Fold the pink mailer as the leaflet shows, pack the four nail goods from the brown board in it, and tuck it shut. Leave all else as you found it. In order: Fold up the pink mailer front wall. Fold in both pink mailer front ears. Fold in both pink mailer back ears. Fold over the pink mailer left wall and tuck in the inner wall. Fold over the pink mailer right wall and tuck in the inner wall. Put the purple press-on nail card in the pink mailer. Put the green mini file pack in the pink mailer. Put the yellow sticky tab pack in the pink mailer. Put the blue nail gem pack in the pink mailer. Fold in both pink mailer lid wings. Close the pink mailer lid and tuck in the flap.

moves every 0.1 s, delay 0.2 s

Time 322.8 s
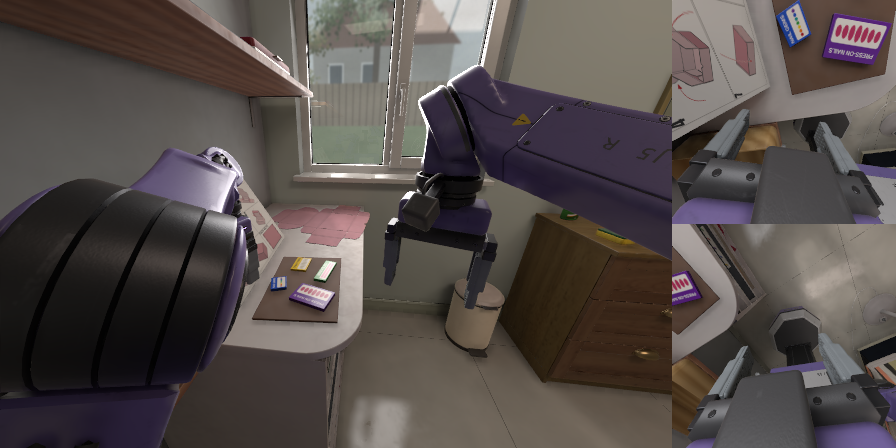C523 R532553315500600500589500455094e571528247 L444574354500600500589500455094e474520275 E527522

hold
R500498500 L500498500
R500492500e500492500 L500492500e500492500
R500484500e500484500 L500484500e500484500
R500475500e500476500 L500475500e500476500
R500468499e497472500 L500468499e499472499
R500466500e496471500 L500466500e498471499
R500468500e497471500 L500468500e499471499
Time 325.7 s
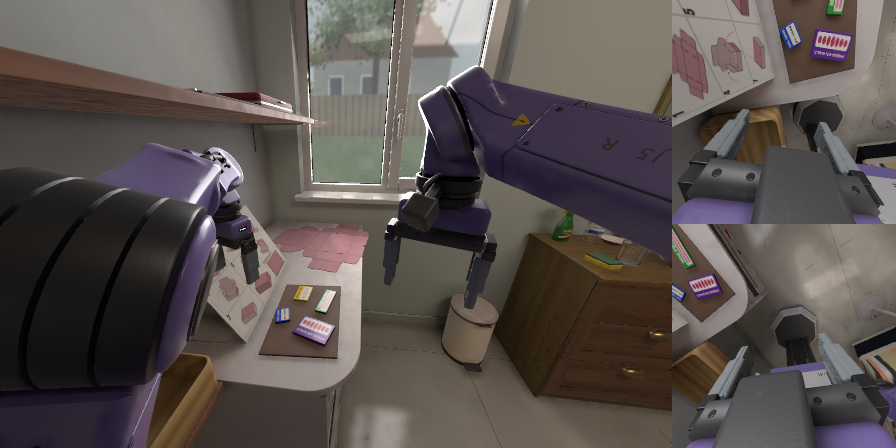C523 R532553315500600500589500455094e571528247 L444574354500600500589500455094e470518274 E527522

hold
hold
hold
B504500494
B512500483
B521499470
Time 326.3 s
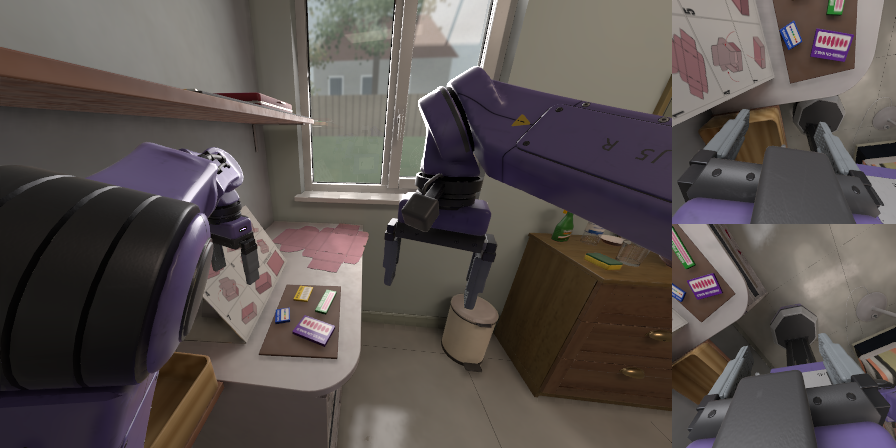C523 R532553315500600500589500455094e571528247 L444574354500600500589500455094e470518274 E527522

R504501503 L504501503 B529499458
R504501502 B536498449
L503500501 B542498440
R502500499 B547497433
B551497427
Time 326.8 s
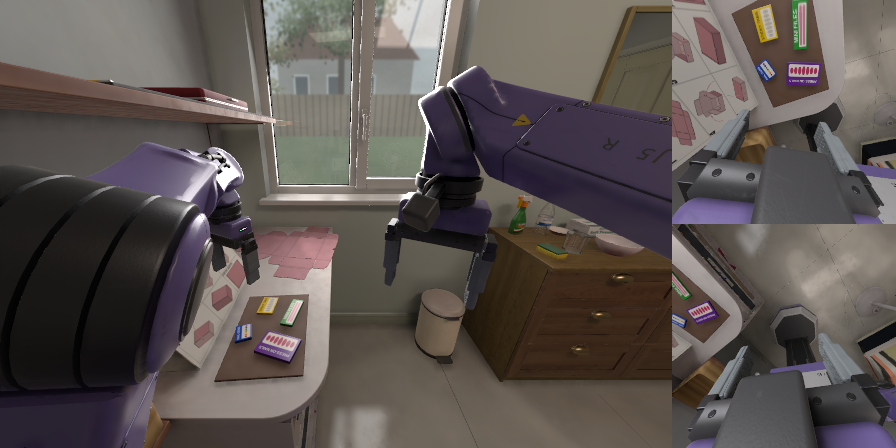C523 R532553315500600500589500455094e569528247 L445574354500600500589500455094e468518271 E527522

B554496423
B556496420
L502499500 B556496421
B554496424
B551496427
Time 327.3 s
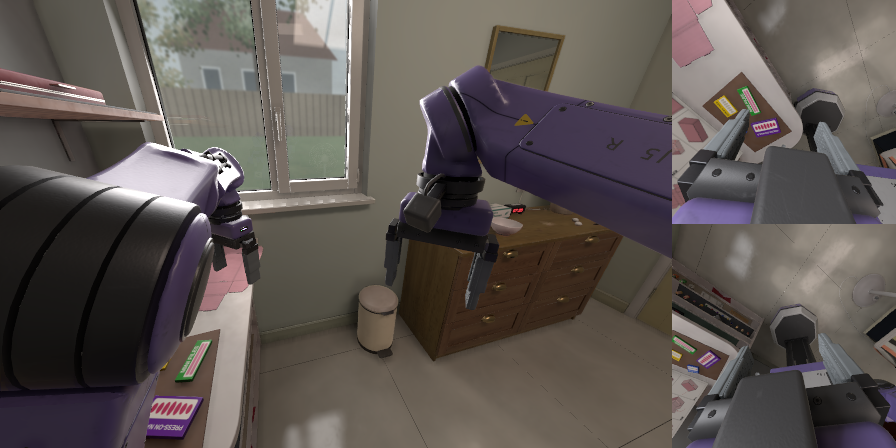C523 R532553315500600500589500455094e569528246 L445574354500600500589500455094e467518270 E527522

L500499498 B547497433
B542497441
B535498450
B528498461
R498499498 L498499497 B520499473
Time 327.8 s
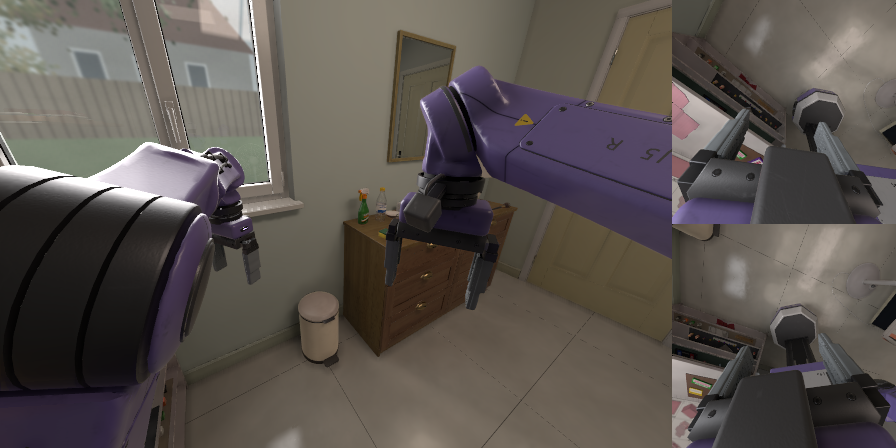C523 R532553315499600500589500455094e569528246 L445574354500600500589500455094e468518271 E527522

B512499484
R497499499 L496499498
hold
hold
hold
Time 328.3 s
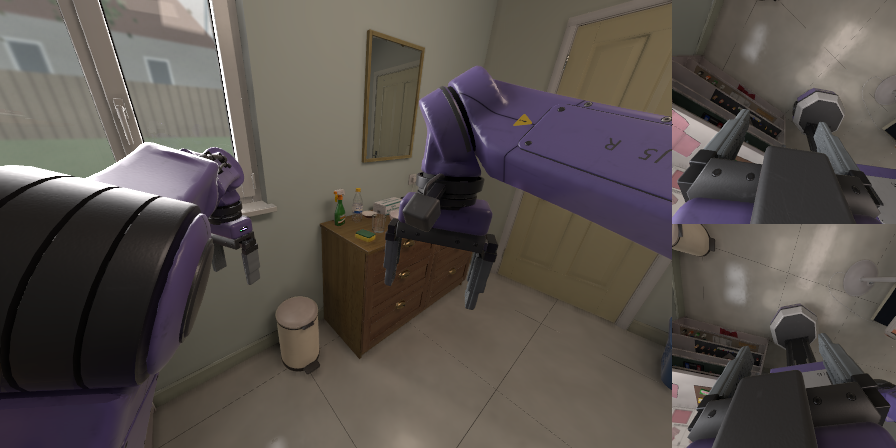C523 R532553315499600500589500455094e571528246 L444574354500600500589500455094e470518274 E527522

hold
hold
hold
L500500499
hold
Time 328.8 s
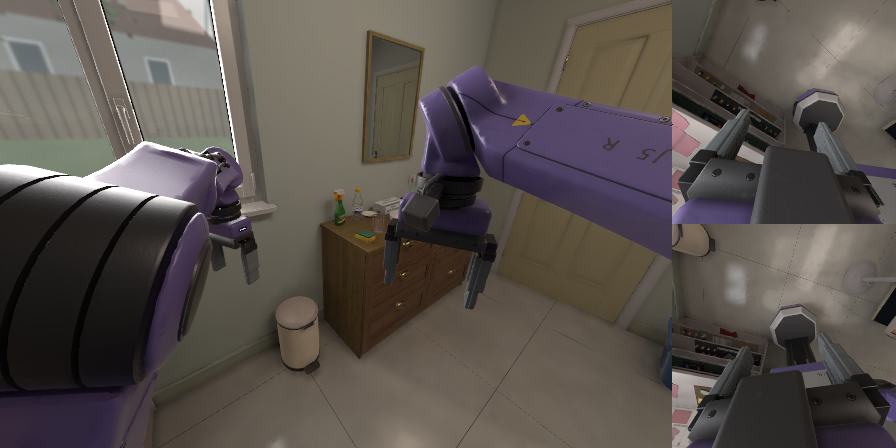C523 R532553315500600500589500455094e571528247 L444574354500600500589500455094e470518274 E527522

hold
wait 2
B500500500
R501500500
R502501502501501499500
R505503505503502497500
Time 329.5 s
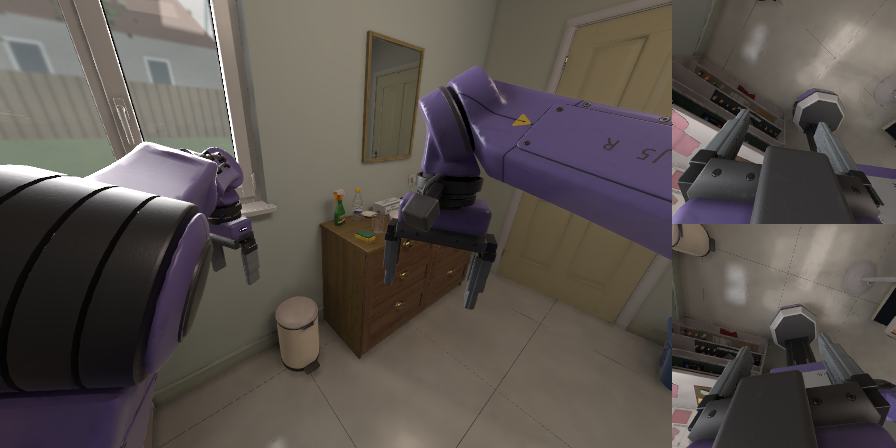C523 R532553315500600500589500455094e571528247 L444574354500600500589500455094e470518274 E527522

R509505509506503496500
R513507513509503494500
R516509518512504493500
R518510522514505492500
R519510526517506491500e511499494
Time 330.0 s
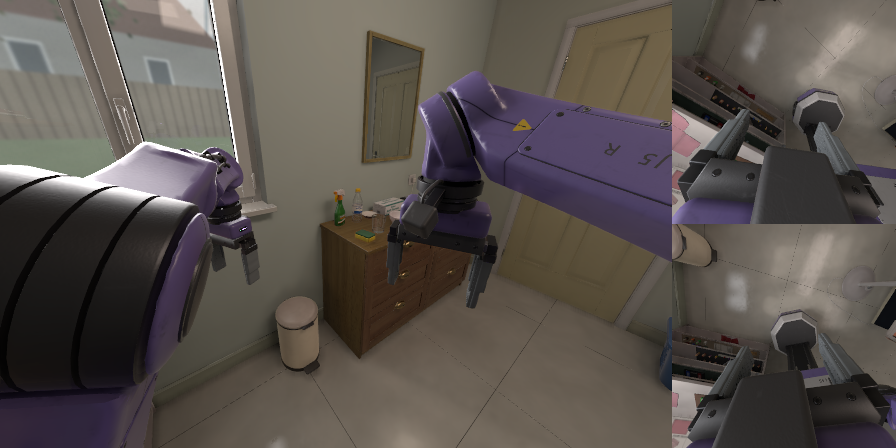C523 R535555318505600507588499452094e573528246 L444574354500600500589500455094e470518274 E527522

R519509529520506491500e512498492
R518507532524505492500e515498491
R515506534527504494500e517500490
R510504535529502496500e520501490
R503502535531500499500e521502489
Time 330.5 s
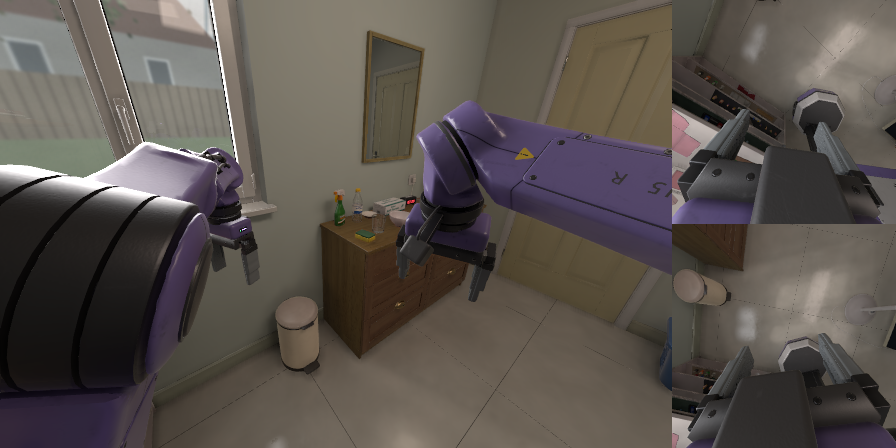C523 R542559328516595527584501446094e577528245 L444574354500600500589500455094e470518274 E527522

R494500533533497503500e523502488
R484498528533493507500e524503487
R473497521533489512500e525504486
R463495514532485516500e525505485
R459489511532481517500e524505486
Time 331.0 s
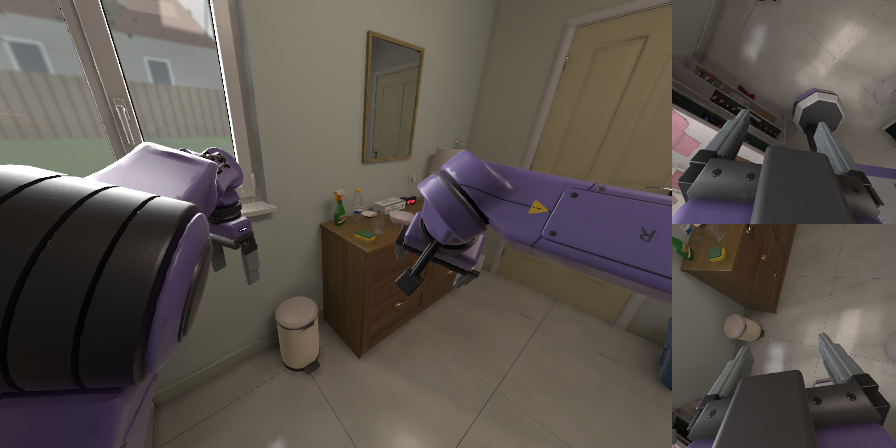C523 R543560341517576563584522451094e584529241 L444574354500600500589500455094e470518274 E527522

R461479513533477514500e522506488
R465470513535472510500e520507491
R465469508533468505500e519508492
R462477496529463501500e518509493
R459492482522459497500e517509494
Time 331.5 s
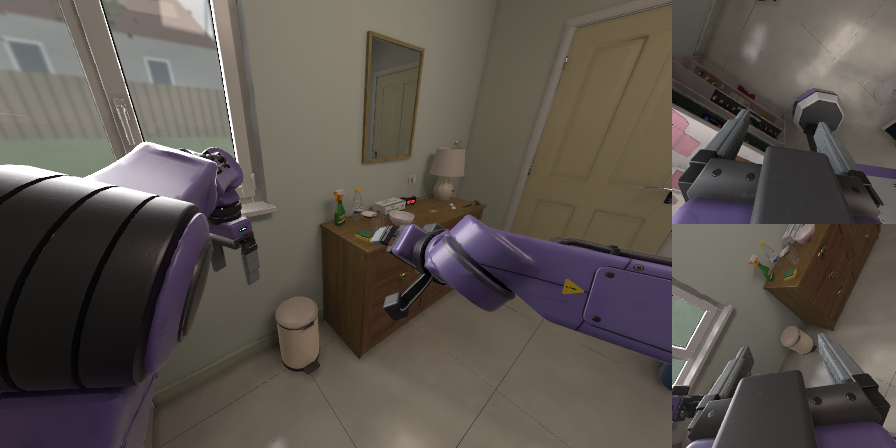C523 R529554348486541590584552489094e593530236 L444574354500600500589500455094e470518274 E527522

R460511468515457492500e517510494
R465531457508456487500e517510494
R474551448500457482500e516510494
R486566443494459477500e515510494
R501580440488463472500e514509494
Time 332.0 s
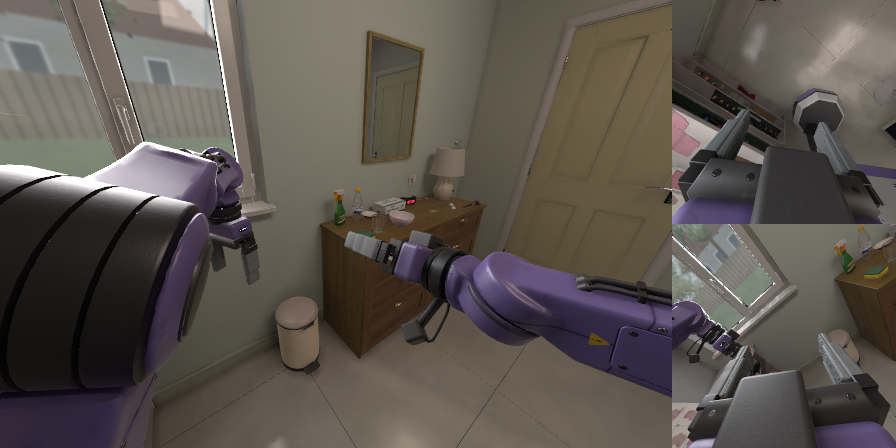C523 R514551341441516579576545548094e599534233 L444574354500600500589500455094e470518274 E527522

R517589439484468467500e513509495
R533592442481473464500e512508495
R547591445480478462500e510508495
R559586451481483460500e509507495
R567577457482487460500e508507496
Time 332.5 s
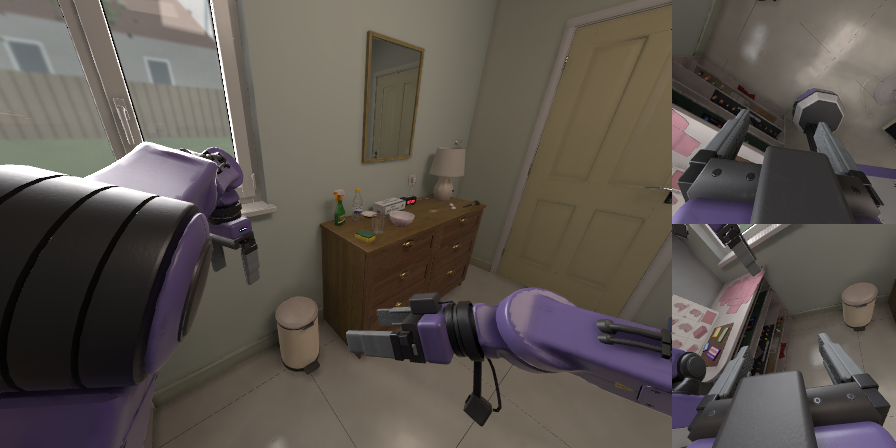C523 R514580318422549539557530577094e605538231 L444574354500600500589500455094e470518274 E527522

R573567463484491460500e507506496
R574556469486494462500e506506497
R573546475489496464500e506505497
R568535480491498467500e505504498
R562527484493499470500e504503498
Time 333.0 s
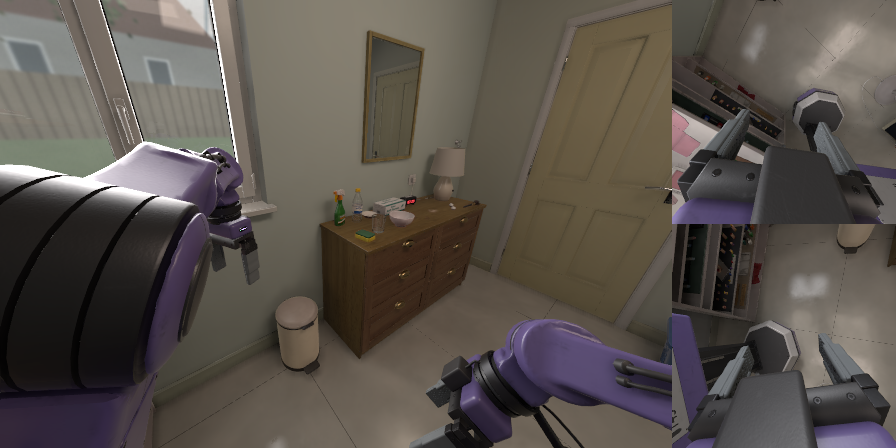C523 R538610301454588510556519581094e609541229 L444574354500600500589500455094e470518274 E527522

R553519488495500475500e503503498
R544513492497500479500e502502499
R533509495498501484500e501501499
R523505497499500489500
R513503498499500494500
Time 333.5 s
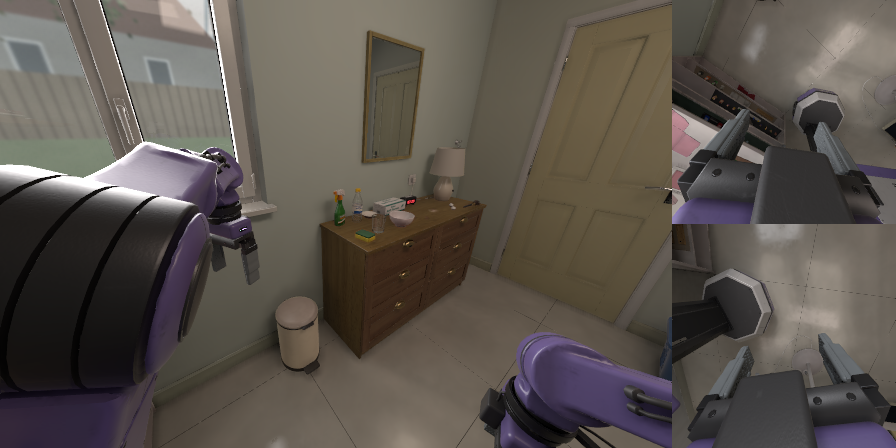C523 R562621295490599501559505581094e611542227 L444574354500600500589500455094e470518274 E527522

hold
hold
hold
hold
L500502500499500500500
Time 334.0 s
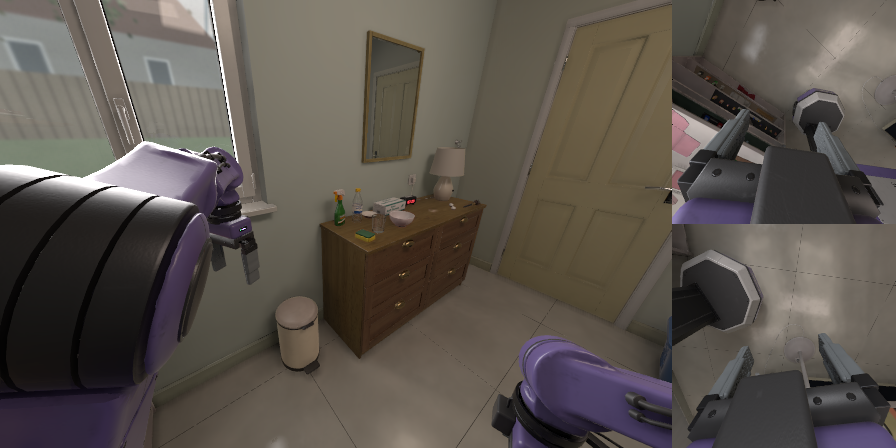C523 R568622294500600500559500580094e611542227 L444574354500600500589500455094e470518274 E527522

L502509499497501501500
L505520498493503502500e497500508
L509533495489506503500e494500512
L513545492485508505500e490501518
L517556488481512506500e488503523
L522565483478515507500e486505528
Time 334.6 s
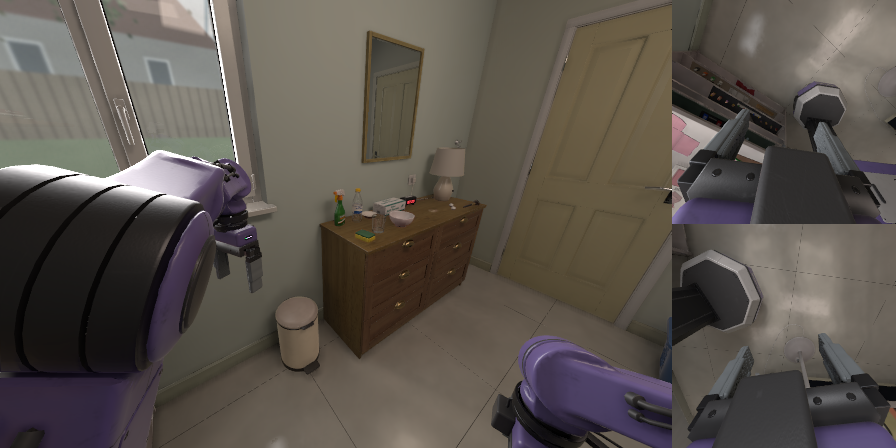C523 R568623294500600500559500580094e611542227 L446581353498600492588498452094e469518276 E527522

L526570477477519508500e483507532
L530572472477523508500e481510535
L534570467478528507500e479512537
L539565464481532504500e477514538
L543559463484535502500e475516538
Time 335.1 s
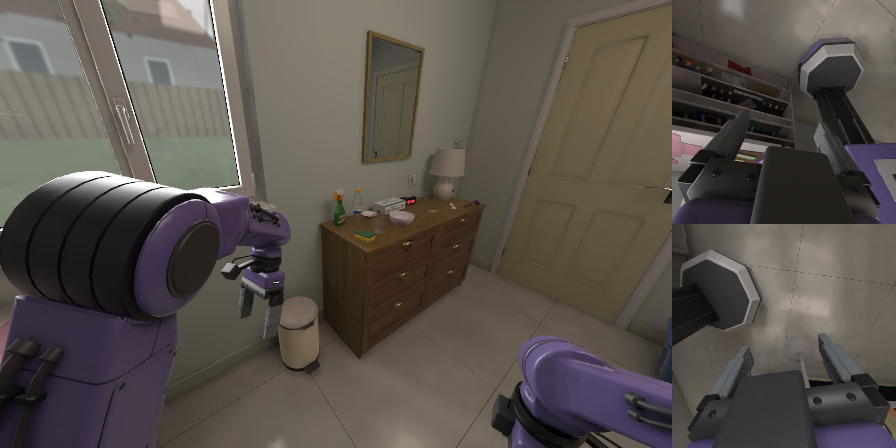C523 R568623294500600500559500580094e611542227 L457610344480591463573488432094e462521290 E527522

L548552464488536498500e473519537
L552543466493537494500e472521535
L557533469498537489500e471522532
L561522472502536485500e470522529
L563512476505533481500e469523527
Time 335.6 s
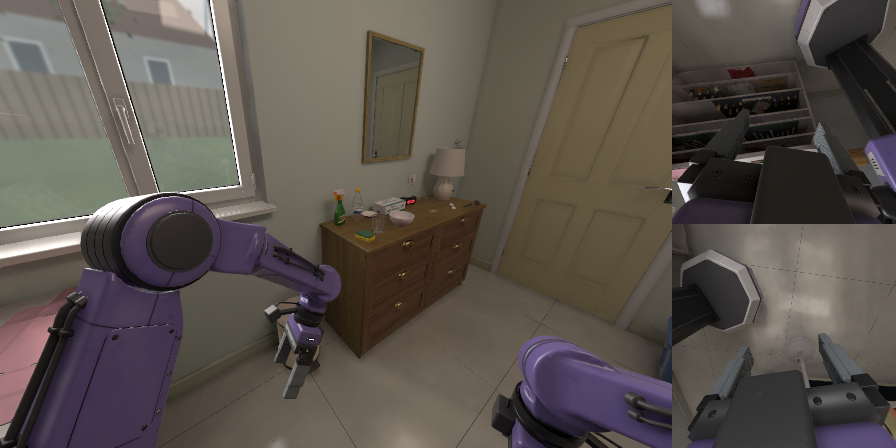C523 R568623294500600500559500580094e611542227 L473629331463584461537475410094e454527301 E527522

L563502480508529478500e470523524
L561493485510524477500e470522520
L557485489511520476500e472520516
L551480492511516477500e475519513
L543478495510513479500e478516510
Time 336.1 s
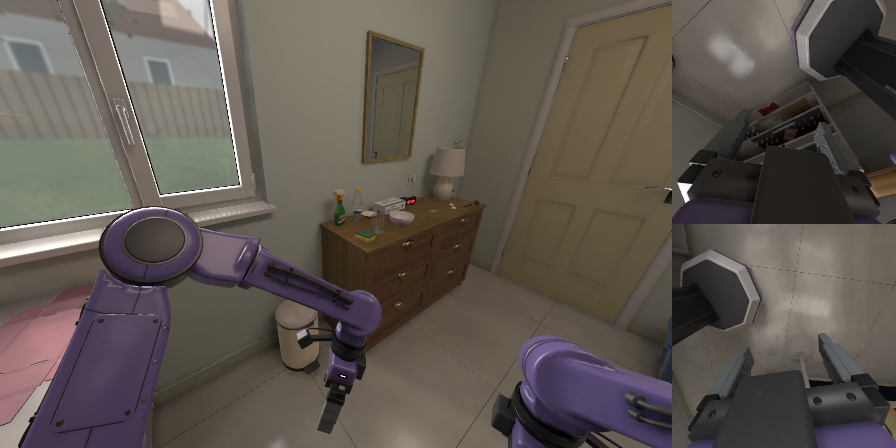C523 R568623294500600500559500580094e611542227 L497632323474595484491481402094e443535312 E527522

L535479497509510482500e482514508
L526482498507507486500e486511506
L517487499504504491500e490507504
L509493499502502495500
L504497500
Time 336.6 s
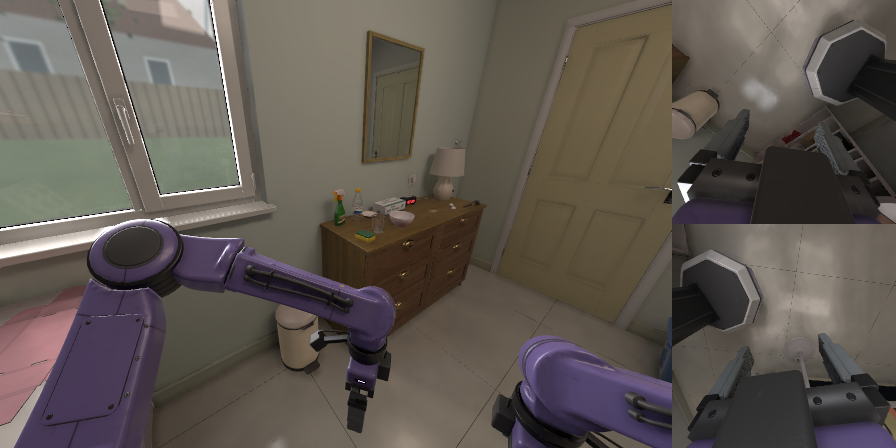C523 R568623294500600500559500580094e611542227 L513624321498600499472499404094e435542316 E527522

hold
hold
E499501
E485517
E459545
E429576
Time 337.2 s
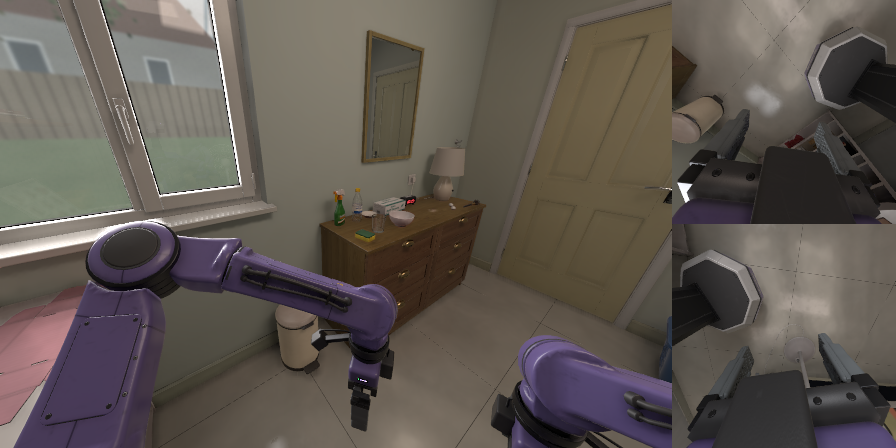C523 R567623294500600500559500581094e611542228 L514623321500600500472500404094e434542316 E527523

E411596
E411596
E432574
hold
hold
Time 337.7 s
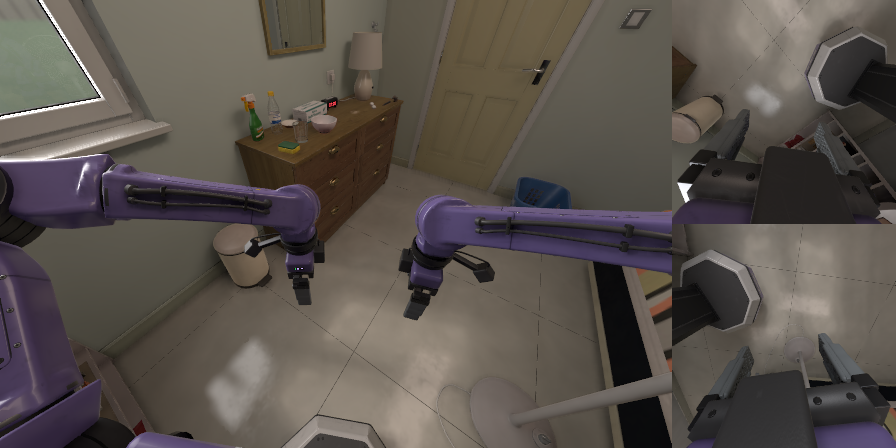C548 R535613318500600500523500597094e602533274 L475614322500600500512500401094e404533286 E504548

hold
hold
hold
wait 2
B501500501
B504500506
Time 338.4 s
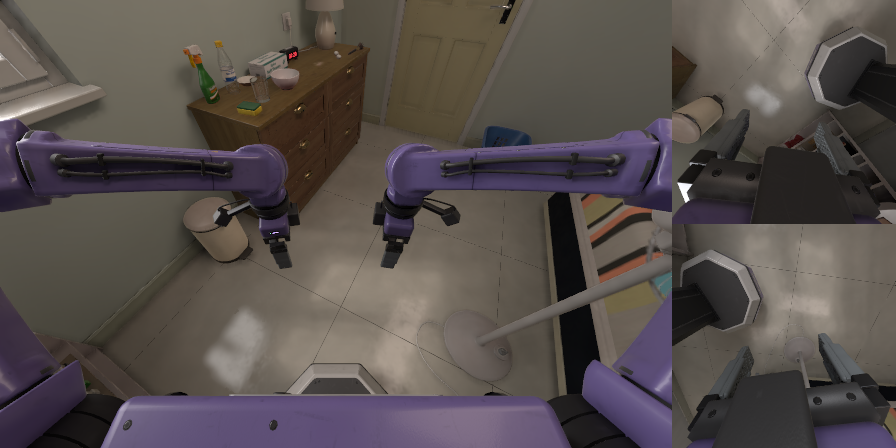C552 R530612321500600500517500599094e599532281 L470612321500600500518500402094e401532281 E500552

B509500512
B515500520
B520500526
R499500501 L499500501 B525501533
B529501540
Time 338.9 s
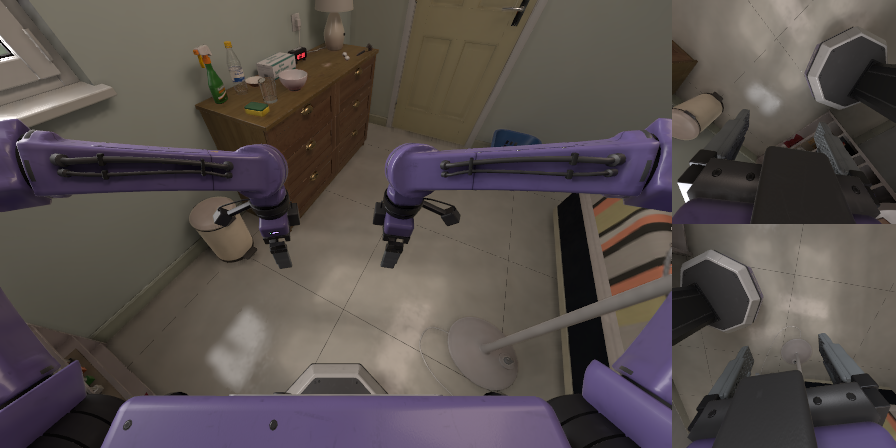C552 R530612321500600500517500599094e599532282 L470612321500600500518500402094e401532281 E500552

B534501545
R498500501 B538502549
L499501501 B542502555
B546503560
B550503564
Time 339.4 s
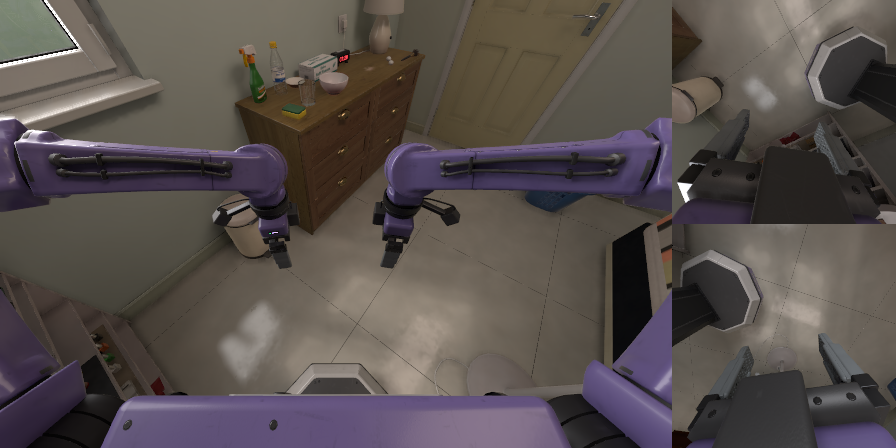C552 R530612321500600500517500599094e600531277 L470612321500600500518500402094e402532281 E500552

L499500500 B553504568
B556504571
B558504575
B561505578
B563505581
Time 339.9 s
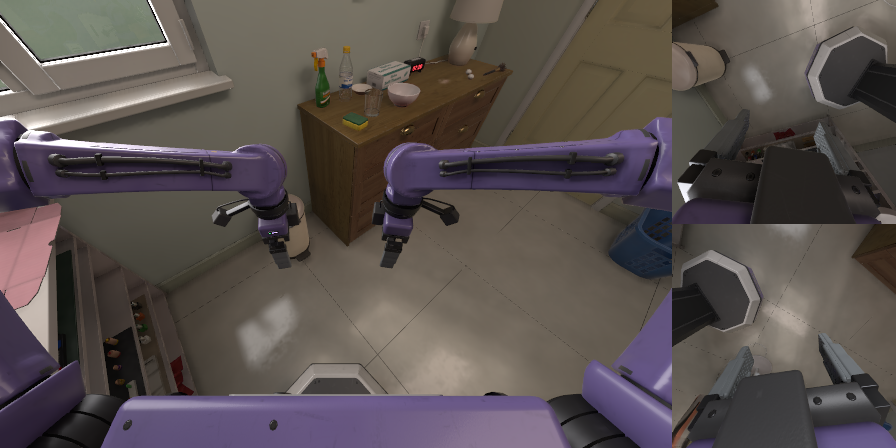C552 R529612321500600500517500599094e600531276 L469612321500600500518500402094e402532280 E500552

B565505582
B565505583
B566506586
B567506587
B568506586
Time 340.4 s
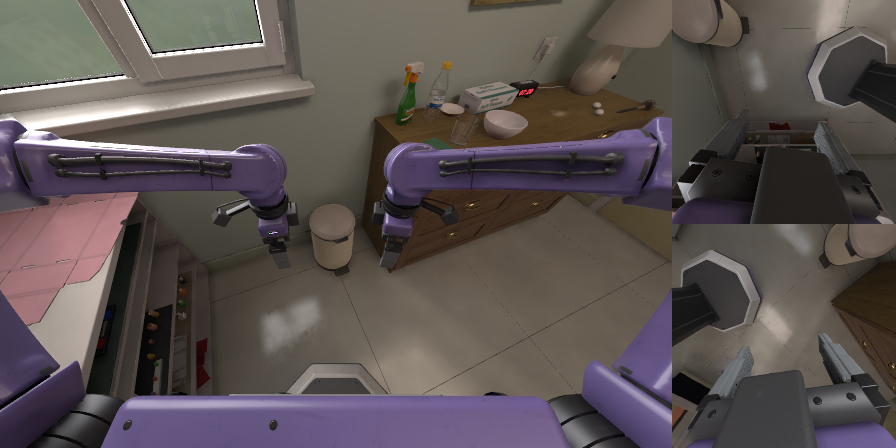C552 R529612321500600500517500599094e600531275 L469612321500600500518500402094e402532280 E500552

B567506584
R499500500 B566506584
L499500499 B565506583
B564506581
B562505578
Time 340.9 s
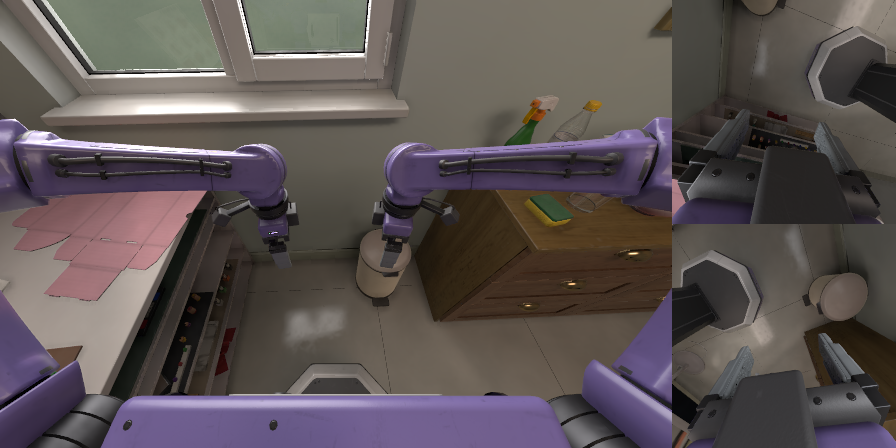C552 R529612321500600500517500599094e600531275 L469612321500600500518500402094e402532280 E500552

B559505574
B557505572
B554505569
B551504564
B547504558
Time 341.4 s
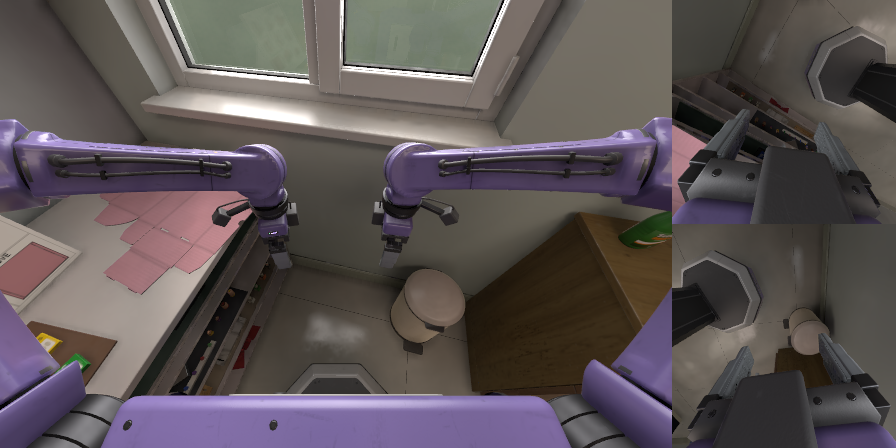C552 R529612321500600500517500599094e600531276 L469612321500600500518500402094e402532280 E500552

R501499499 B544503553
B540503547
B536502541
B531502535
L501499499 B526502529
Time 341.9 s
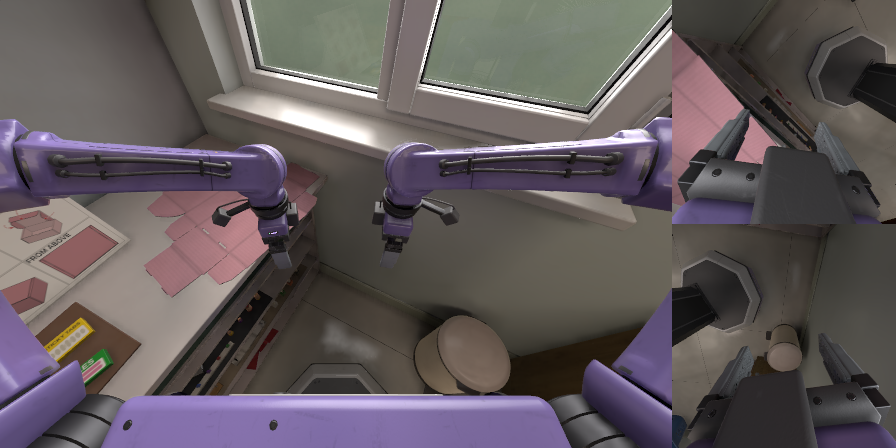C552 R530612321500600500517501599094e599531281 L469612321500600500518500402094e401532280 E500552

L501499499 B521501523
B517501516
R502500499 B512501511
R501500499 L501500500 B507501506
B503501504
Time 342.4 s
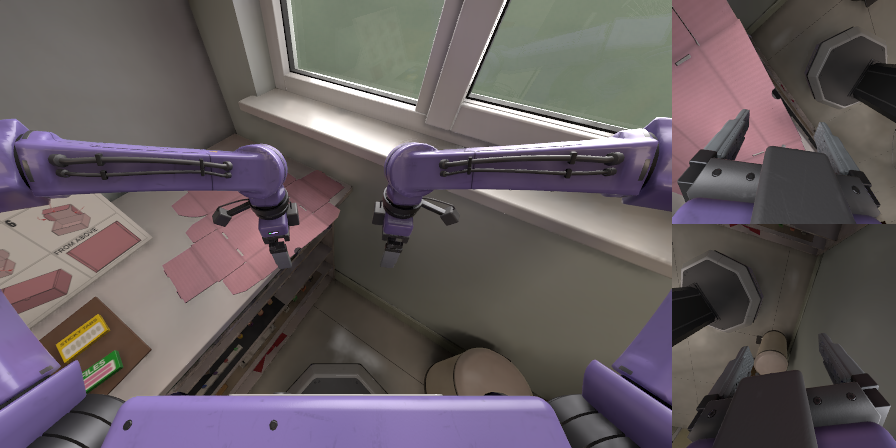C552 R530612321500600500517500599094e599531280 L470612321500600500518500402094e401532280 E500552

B501501511
B503501525
L499500500 B505501541
B507501552
R498500501 L498500500 B508501559
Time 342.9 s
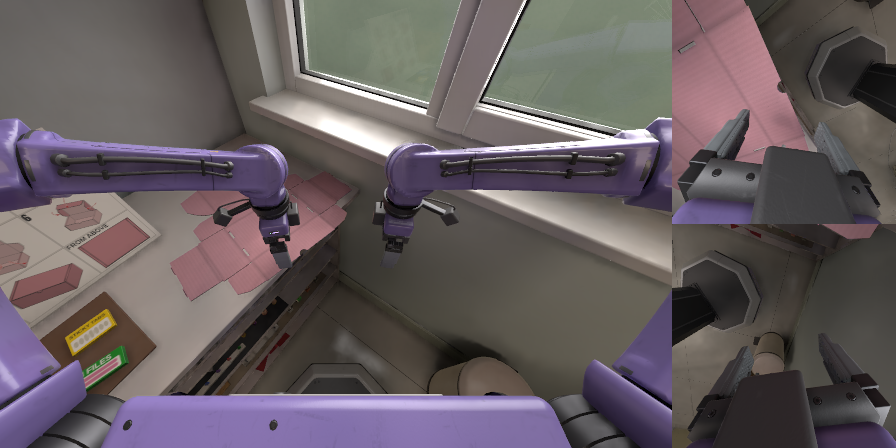C552 R529612321499600500517500599094e600531280 L470612321500600500518500402094e402532283 E500552

L499499499 B510501566
B511501571
L499500500 B510501573
B510502572
B509502569
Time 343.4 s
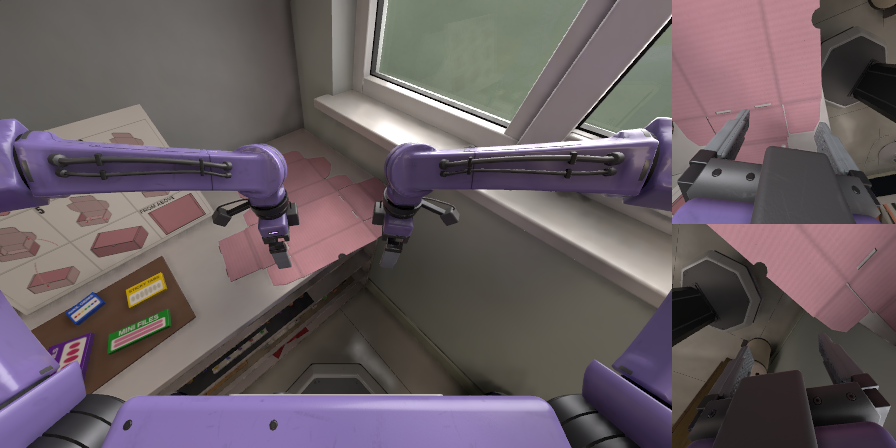C552 R529612321500600500517500599094e601531278 L469612321500600500518500402094e402532283 E500552

B508501562
B506501551
B505501542
B503501529
L501500500 B501501515
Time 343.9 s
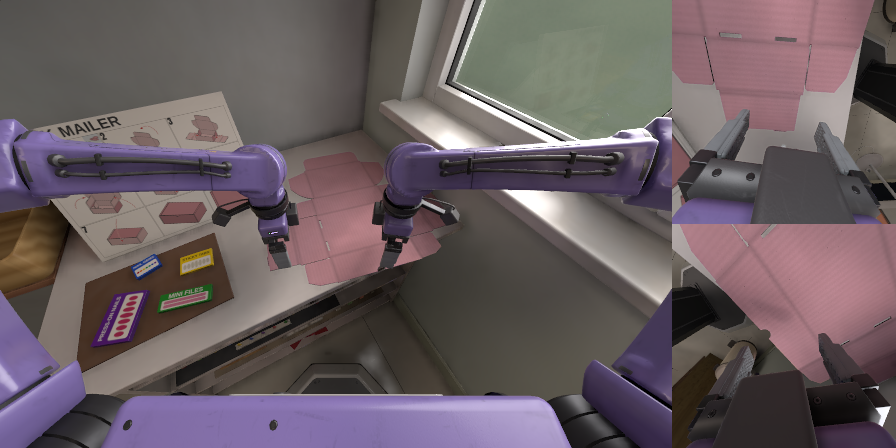C552 R530612321500600500517500599094e600531280 L470612321500600500518500402094e402532281 E500552

R502500499 L502500500
hold
hold
hold
hold
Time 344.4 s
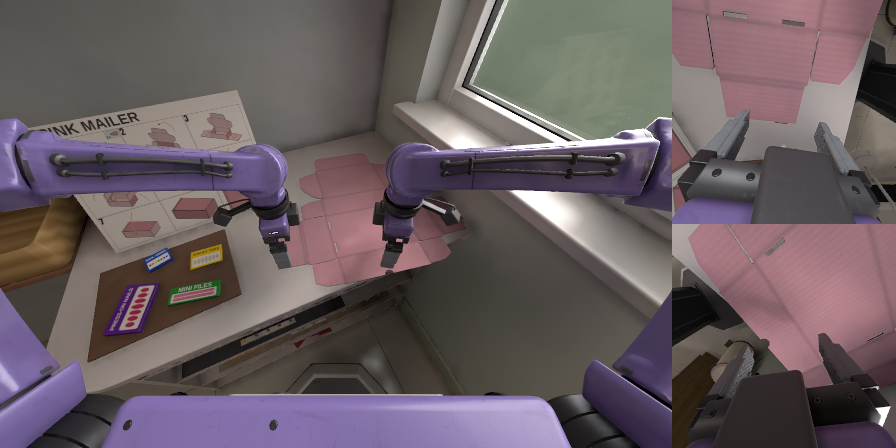C552 R530612321500600500517500599094e599531281 L470612321500600500518500402094e401532281 E500552

hold
hold
R498500497501495500500 L515500516500499500500 B500500500
R496501495502491500493 L530500533500498500495
R494501493503487500500 L543501547
